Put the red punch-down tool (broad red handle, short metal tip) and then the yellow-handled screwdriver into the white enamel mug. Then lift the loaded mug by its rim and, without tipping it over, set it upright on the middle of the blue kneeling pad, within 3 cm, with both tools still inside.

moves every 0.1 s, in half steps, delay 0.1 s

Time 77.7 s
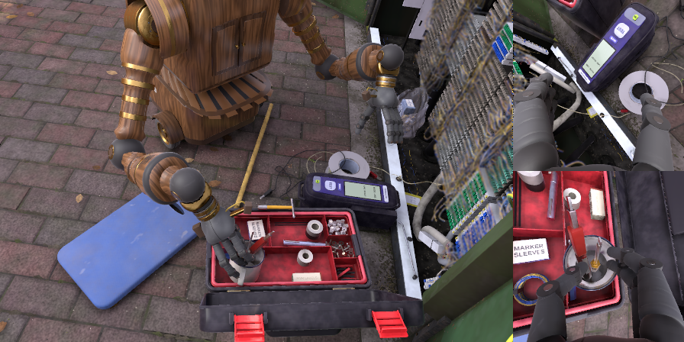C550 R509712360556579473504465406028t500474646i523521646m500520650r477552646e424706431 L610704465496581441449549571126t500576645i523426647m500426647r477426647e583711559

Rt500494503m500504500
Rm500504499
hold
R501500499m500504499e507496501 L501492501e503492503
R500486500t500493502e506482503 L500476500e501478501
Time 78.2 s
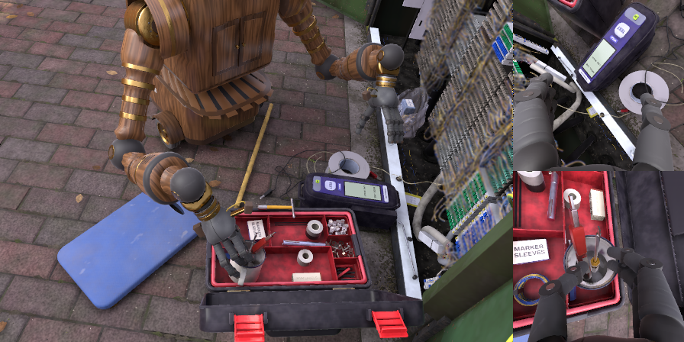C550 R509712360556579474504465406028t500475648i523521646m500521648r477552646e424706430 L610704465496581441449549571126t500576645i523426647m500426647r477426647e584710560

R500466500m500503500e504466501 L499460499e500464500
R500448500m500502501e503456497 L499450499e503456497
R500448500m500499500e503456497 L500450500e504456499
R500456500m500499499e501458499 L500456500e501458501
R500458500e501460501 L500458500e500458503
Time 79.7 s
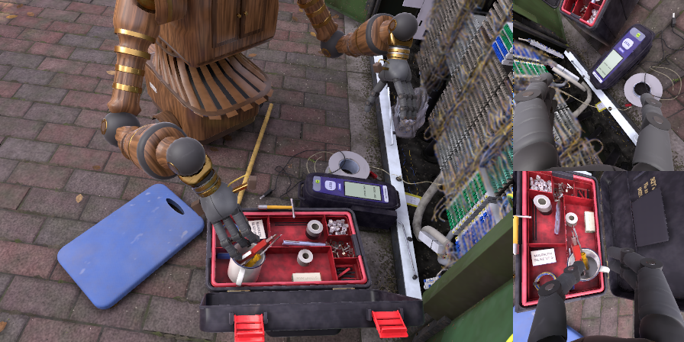C550 R509688360556579474504465406036t500469650i523521646m500522647r477552646e425682431 L611680465496581441449549571126t500576645i523426647m500426647r477426647e584686560

R500498500501504501500t500511495i500498500m500497499r500493500
R497500500504508501500r500488500
R497500500507516501500r500488500
R499502501510528501500m500498500r500488500
R500504503514540500500r500488500
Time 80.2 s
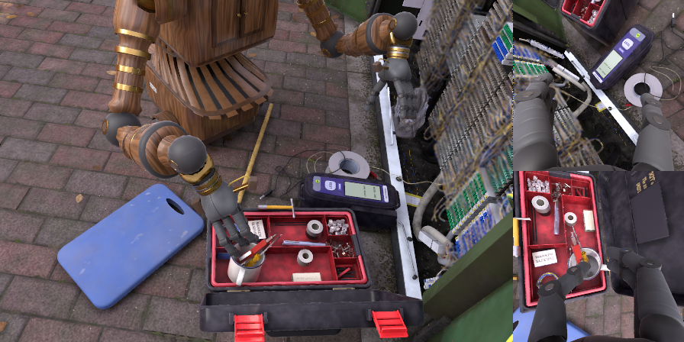C550 R509688360552580472496469405024t500478645i523520646m500520646r477541646e427683431 L610680465496581441449549571126t500576645i523426647m500426647r477426647e583686559

R500506503517552500500r500488500
R500506503520558500500r500488500
R499508504520560500500r500488500
R497512506518562499500t500501500r500499500
R496516504518562499500t500505498i500497499m500497499r500501499
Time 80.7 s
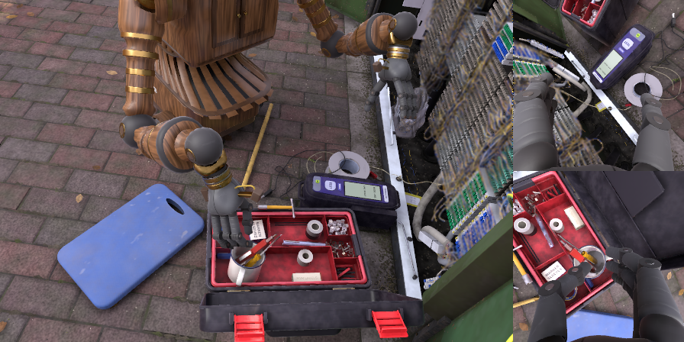C550 R508691361535586463448485416022t500479645i523520646m500519646r477525647e439687435 L611679465496581441449549571126t500576645i523426647m500426647r477426647e584686559

R493520504521562499500t500500501i500499500m500500501r500495500
R490526507521560499500t500499500m500501500r500495500
R489528506520560500500i500501501
R487530504520560500500r500496500
R489528506518558501500
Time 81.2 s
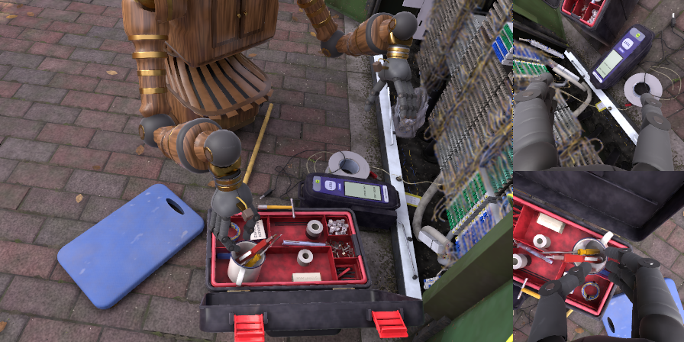C550 R505698362515593466410499457022t500480645i523519647m500519646r477521646e449688438 L611679465496581441449549571126t500576645i523426647m500426647r477426647e584686560

R490524507514550503500r500498500
R493518504510540501500
R494512503506528500500
R496508501503516500500
hold
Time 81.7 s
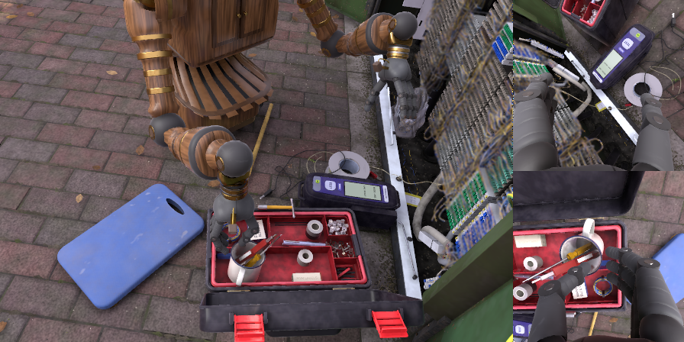C550 R503703363503596472400501494023t500479645i523519647m500519646r477519646e453687438 L611680465496581441449549571126t500576645i523426647m500426647r477426647e584686559

R499498501
R500498500 L500500500
R503500500 L503500500
R504500499
R500504497
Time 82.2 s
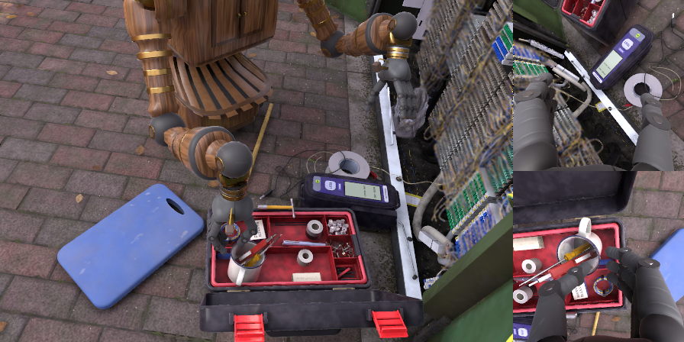C550 R502704363502596473400501496023t500479645i523519647m500519646r477519646e454687439 L611680465496581441449549571126t500576645i523426647m500426647r477426647e584686560

R496510496500500503500
R496518496
R494522494
R491526492499502501500
R494526492
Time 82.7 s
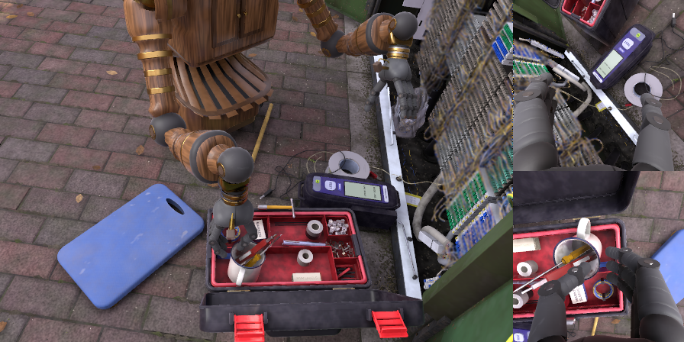C550 R501708362501596473400499496023t500479645i523519647m500519646r477519646e453688439 L611679465496581441449549571126t500576645i523426647m500426647r477426647e584686559

R497526494500500500500
R499524496
R499518496
R499514496
R499508499 L500498500
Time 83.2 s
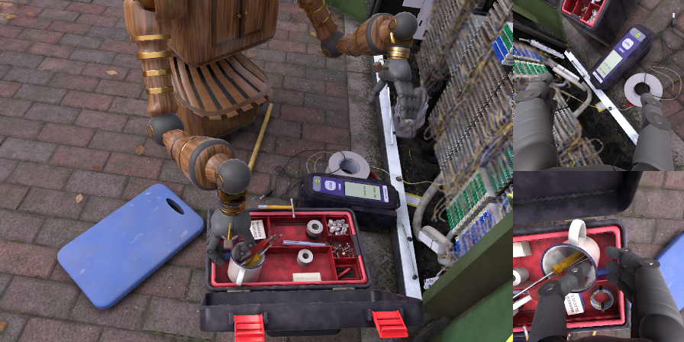C550 R501715360500596473400499496023t500479645i523519647m500519646r477519646e452689440 L611680465496581441449549571126t500576645i523426647m500426647r477426647e584686560

R500504500
R499502499 L499500499
hold
L500498500
hold
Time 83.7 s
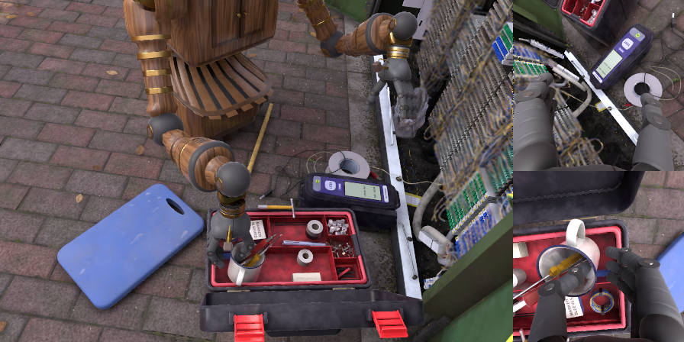C550 R501716360500596472400499496023t500479645i523519647m500519646r477519646e451689440 L610680465496581441449549571126t500576645i523426647m500426647r477426647e583686559

R500498500t500505500i500494500m500496500r500495500
hold
Ri500494500m500496500
Rt500505500i500494500m500496500r500495500
Rt500505500i500494500m500496500r500495500
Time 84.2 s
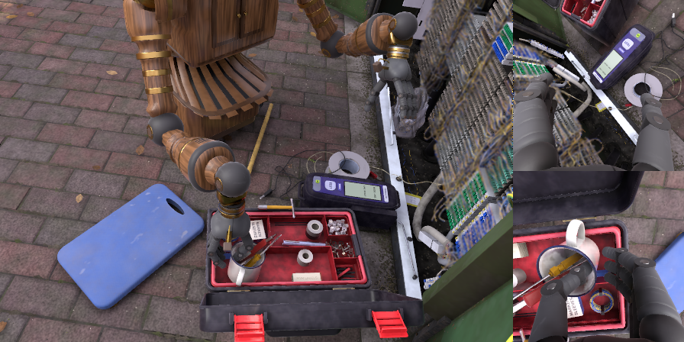C550 R501716360500596472400499496015t500483645i523514647m500516646r477515646e451689440 L611679465496581441449549571126t500576645i523426647m500426647r477426647e584686559

Rt500505500i500494500m500496500
Rt500505500i500494499m500495500r500495500
Rt500505500i500495499m500495500r500495500
Rt500505500i500496500m500495500r500495500
Rt500503500m500495500r500495500
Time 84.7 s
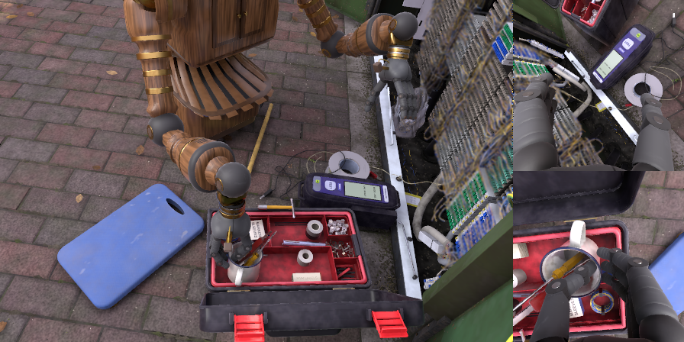C550 R500716360500596472400499496003t500489645i523506646m500509647r477508647e451689440 L610680465496581441449549571126t500576645i523426647m500426647r477426647e583686559

Rt500499500m500498500r500497500
Rt500509496i500497498m500496498r500497498
Rt500519489i500492495m500491495r500492495
Rt500528483i500487493m500486493r500488493
Rr500488494
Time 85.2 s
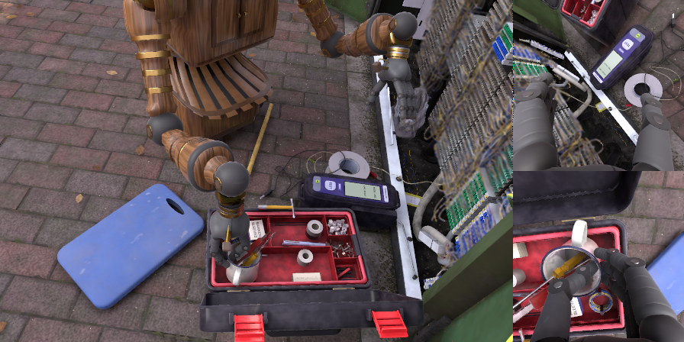C550 R500716360500596473400499496000t500492644i523501645m500508646r477504646e451689440 L610679465496581441449549571126t500576645i523426647m500426647r477426647e584686559

Rt500524485i500491495m500485493
hold
R506496500
Rt500523486
R501496501 L500498500
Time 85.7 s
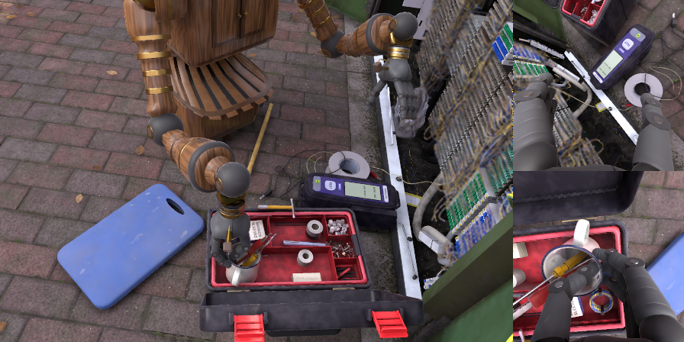C550 R501716360500596472400499496000t500493644i523501644m500508646r477504645e452689440 L611679465497581441449549571126t500576645i523426647m500426647r477426647e584686560

L499500499
L499500499
hold
R500492500 L500494500
R500480500e500484500 L500482500e501482501
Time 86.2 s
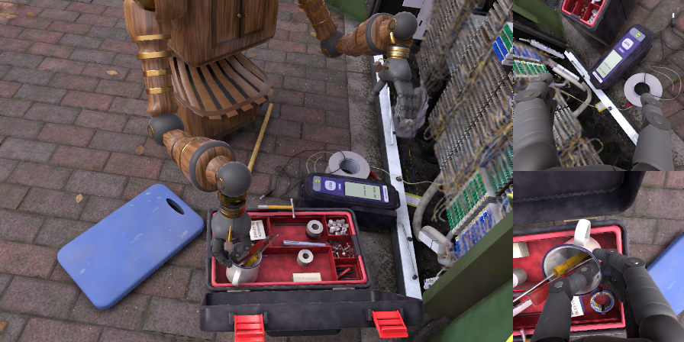C550 R501715360500596473400499496000t500493644i523501644m500508646r477504645e452688440 L611679465496581441449549571126t500576645i523426647m500426647r477426647e584686559

R500466500e499466501 L500466500e500466503
R500452500e500456500 L500454500e500456503
R500446503e500456497 L499448501e504454501
R501446501e503456497 L500448503e506454500
R501450499e503458497 L501452501e504456501
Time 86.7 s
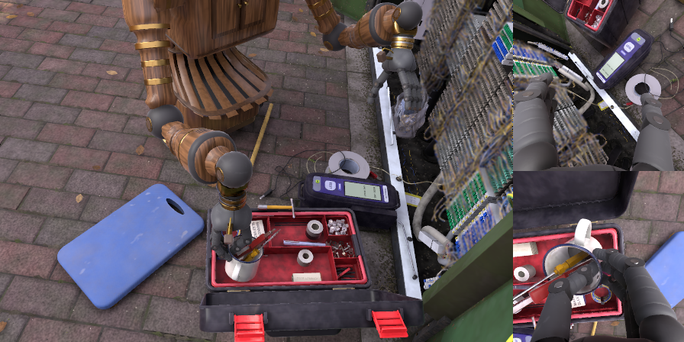C550 R501704360500596472400499496000t500493644i523501644m500508646r477504645e452677440 L610668465496581441449549571126t500576645i523426647m500426647r477426647e584675559

R500456500i500490495m500484492e501458499 L500458500e501458501
R500458500e500458500 L500460500e499460501
R497456503e497460500 L497458500e499460501
R501458501e500460500 L500460500e499460501
R503458500e503458500 L501460501e501458504
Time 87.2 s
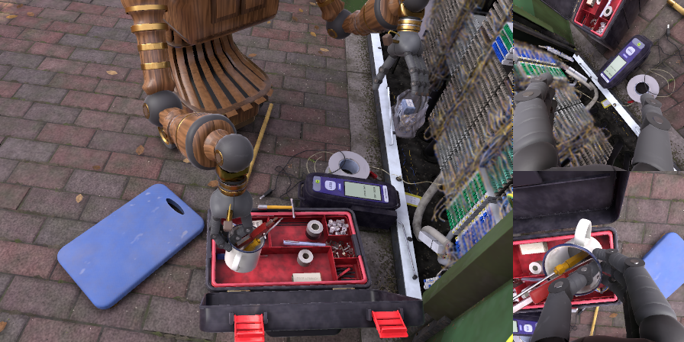C550 R500692360500596472400499496000t500493644i523501644m500508646r477504645e452666440 L610657465496581441449549571126t500576645i523426647m500426647r477426647e584663559

R503456500e503458500 L501458501e501458504
R503458500e501458501 L500460500e500460503
R500468500e500460503 L500470500e494462506
R500482500e497476503 L500484500e494478506
R499494501
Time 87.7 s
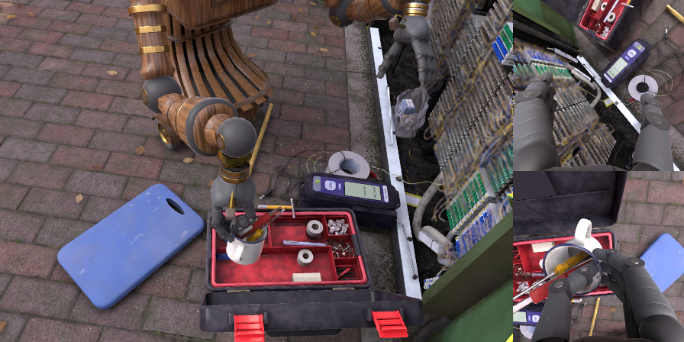C550 R501683360500596472400499496000t500493644i523501644m500508646r477504645e452656440 L611647465496581441449549571126t500576645i523426647m500426647r477426647e584653560

R499500501
R497496500
hold
Rr500490495
R493500504
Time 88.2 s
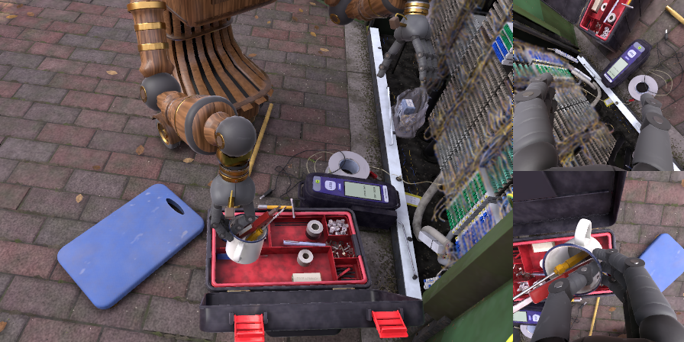C550 R501683360500596473400499496000t500493644i523501644m500508646r477504645e452656440 L611647465496581441449549571126t500576645i523426647m500426647r477426647e584654560

R483502509501500499500 L499498501
R466512514503502497500
R445520521504504496500
R427528529507504496500 L499498499
R417532533508504494500
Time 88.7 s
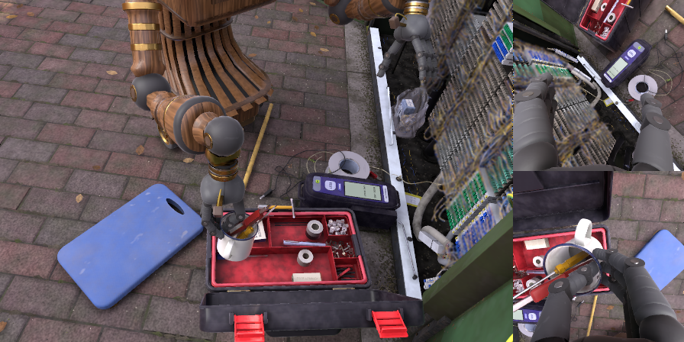C550 R492687364501597475400501498000t500493644i523501644m500508646r477504645e437658442 L611647465496581441449549571126t500576645i523426647m500426647r477426647e583654559

R411536536511504494500
R410538537510502496500
R411542539508502494500
R414546539508504494500
R418550537507504496500
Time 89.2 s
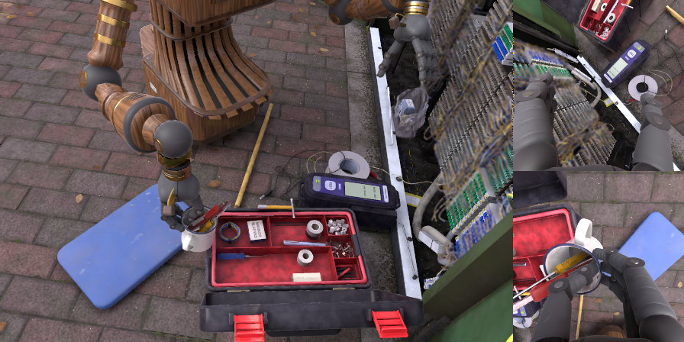C550 R467699374505598483400505501000t500493644i523501644m500508646r477504645e404653447 L611647465496581441449549571126t500576645i523426647m500426647r477426647e584654559

R420554539506502497500
R420556539506502497500
R417556539506502497500
R418556537506502497500 L500498500
R421558537506502497500
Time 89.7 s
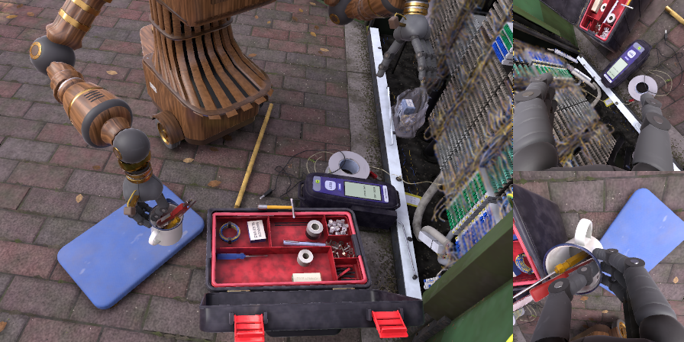C550 R444714385507599489400507504000t500493644i523501644m500508646r477504645e380639453 L610647465496581441449549571126t500576645i523426647m500426647r477426647e584654559

R422558536506502497500
R422558536506502497500 L501498501
R424556534506502497500
R428556533504502499500t500523487i500489494m500483492r500491496
R442556527503502497500
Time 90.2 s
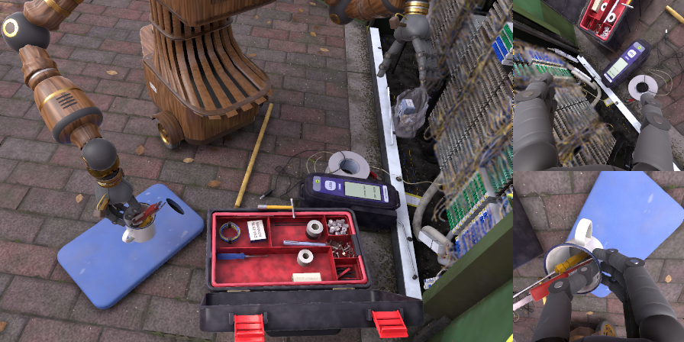C550 R423731395509599494401509506000t500493644i523501644m500508646r477504645e371632458 L611647465496581441449549571126t500576645i523426647m500426647r477426647e584653559

R459554521
R476548513
R490542504
R497532500500500500500 L499498501
R500526500
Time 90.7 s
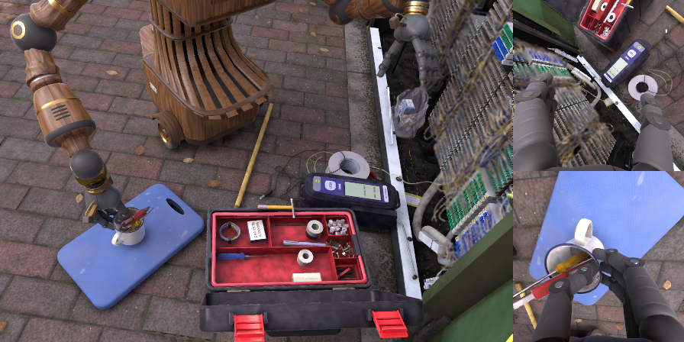C550 R416745398510599495401511507000t500493644i523501644m500508646r477504646e376639463 L611647465497581441449549571126t500576645i523426647m500426647r477426647e584654560

R501518501
R499514501
R499508501
R500506500
hold
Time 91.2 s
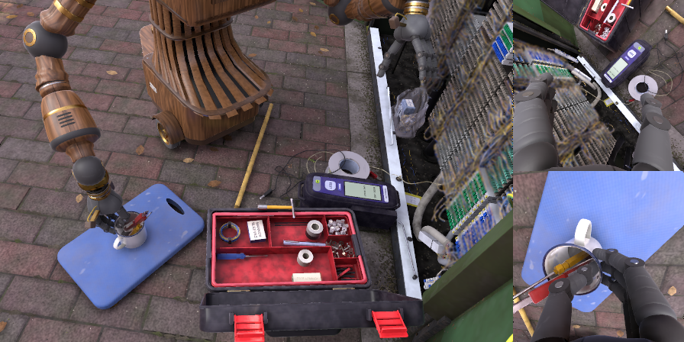C550 R416749399510599495401510507000t500493644i523501644m500508646r477504645e378642464 L611647465496581441449549571126t500576645i523426647m500426647r477426647e583654559

hold
hold
hold
R501502501t500522487 L500498503
R501504501t500511495i500495498m500492497r500496499
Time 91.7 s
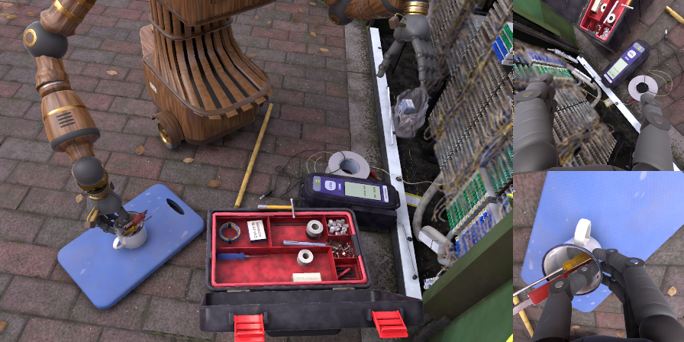C550 R415750399510599495401511508000t500493644i523501644m500508646r477504645e378642465 L610647465496581441449549571126t500576645i523426647m500426647r477426647e584654559

R503504500t500499500i500501500m500500501r500501500
Rt500498500i500502500m500502500r500502500
Rt500497500i500503500m500503500r500503500
Rt500497500i500504500m500504500r500504500
Rt500491500i500512501m500509500r500511500
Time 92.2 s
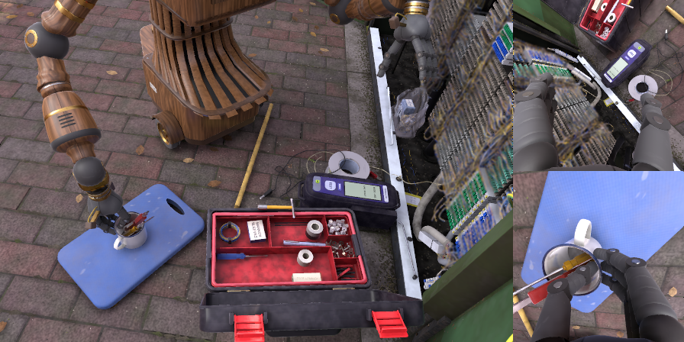C550 R416750398510599495401510507003t500490645i523503645m500511646r477506646e379643464 L611647465496581441449549571126t500576645i523426647m500426647r477426647e584654559

Rt500491500i500513501m500509500
Ri500511502m500505500r500509501
Ri500507501
hold
hold
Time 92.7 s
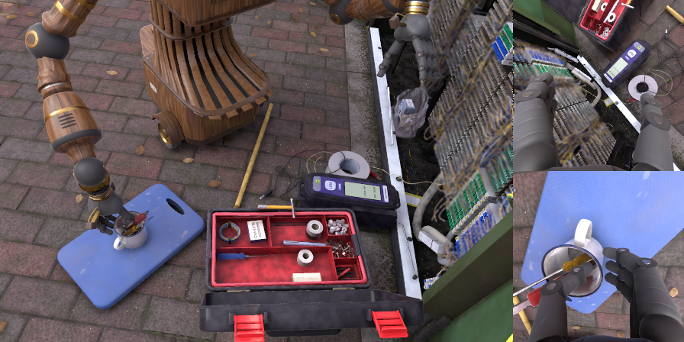C550 R416750398510599495401510507019t500481645i523517646m500518646r477517646e379643464 L611647465496581441449549571126t500576645i523426647m500426647r477426647e584654559

Rt500499500
R499498501 L497498500
hold
R497500500
hold
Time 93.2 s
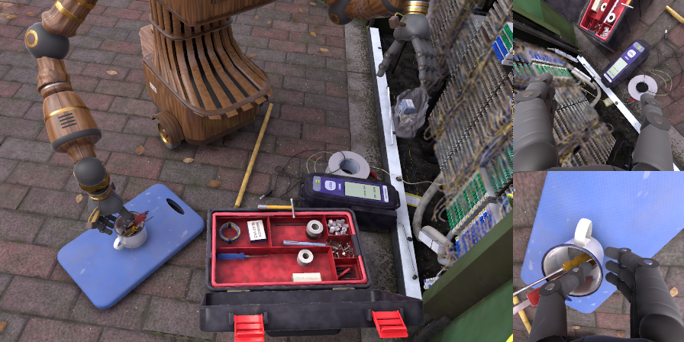C550 R416750399510599495401511507020t500481645i523518646m500518646r477517646e379643464 L610647465496581441449549571126t500576645i523426647m500426647r477426647e583654559

R499498501
R499492501
R500486500
R500476500
R500464500
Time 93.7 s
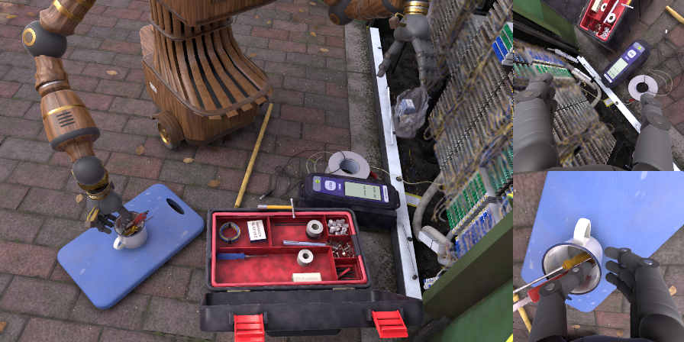C550 R416748399510599495401511507020t500480645i523518646m500518646r477517646e376640464 L610647465496581441449549571126t500576645i523426647m500426647r477426647e584654559

R500448500
R501436499
R501428499
R499426501
R500432500
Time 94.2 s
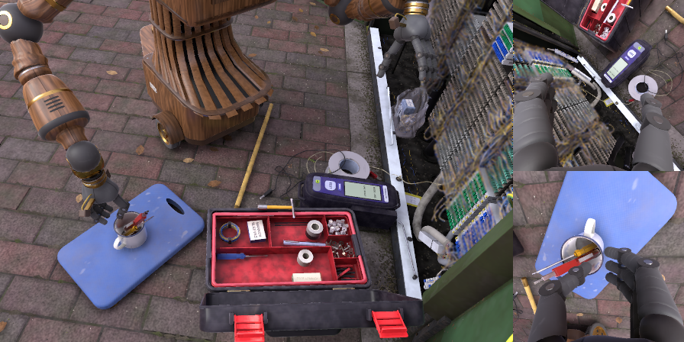C550 R415732399510599494401510508020t500480645i523518646m500518646r477517646e365620455 L610647465496581441449549571126t500576645i523426647m500426647r477426647e584654559

R504442499
R503458497
R501474499
hold
hold
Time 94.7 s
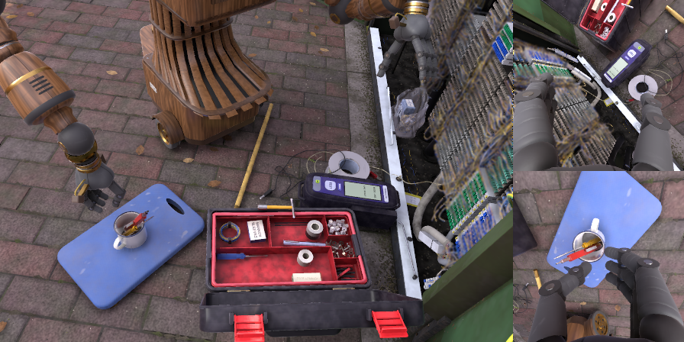C550 R416720399510599495401510507020t500480645i523518646m500518646r477517646e364602442 L611647465496581441449549571126t500576645i523426647m500426647r477426647e584653560

R500500500
hold
R499498501
hold
L500498500
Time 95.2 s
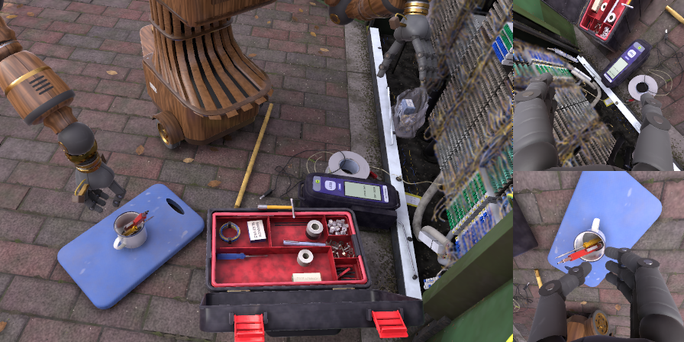C550 R416720399510599495401510507020t500480645i523518646m500518646r477517646e365601441 L611647465497581441449549571126t500576645i523426647m500426647r477426647e584654560

hold
hold
hold
hold
L499500499
hold
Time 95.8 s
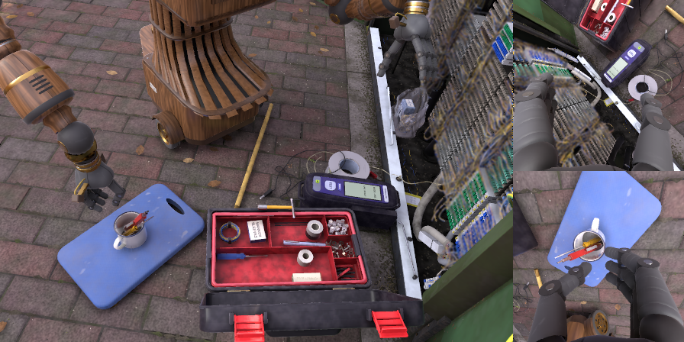C550 R416720399510599495401510507020t500480645i523518646m500518646r477517646e365600441 L611647465496581441449549571126t500576645i523426647m500426647r477426647e584654559

R500500500
hold
hold
hold
hold
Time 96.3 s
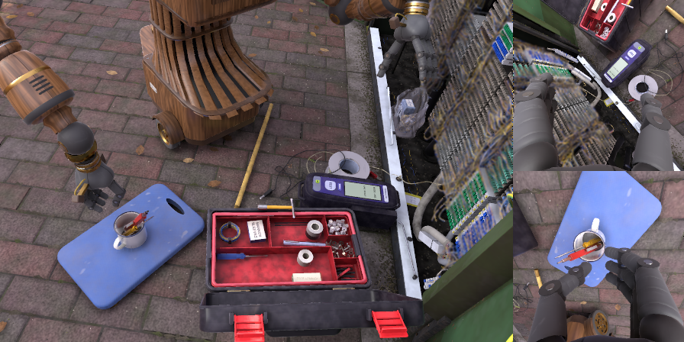C550 R416720399510599495401510507020t500480645i523518646m500518646r477517646e364601441 L610647465496581441449549571126t500576645i523426647m500426647r477426647e584654559

L500498500
L501500501
hold
L501500501
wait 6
L499498499
hold
L499500499
L499498499
done
